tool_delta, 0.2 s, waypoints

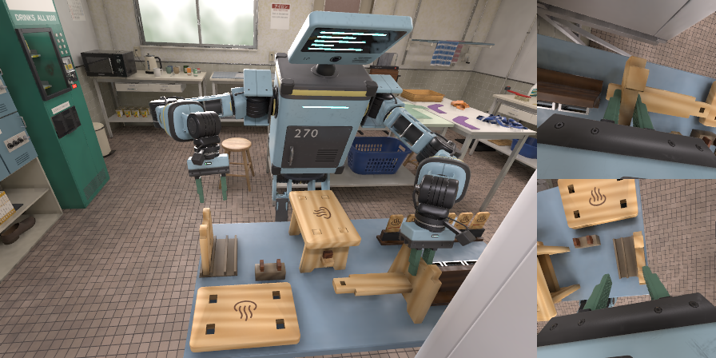R -144 446 631, 10 96 -25, -98 6 -17, 55. L 401 521 449, -3 96 -27, -99 -5 -9, 20. Base. Camera 676, 2 51 86, 100 -4 0

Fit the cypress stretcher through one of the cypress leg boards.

R494524499492499506500 L501501517500500500480 B500500500
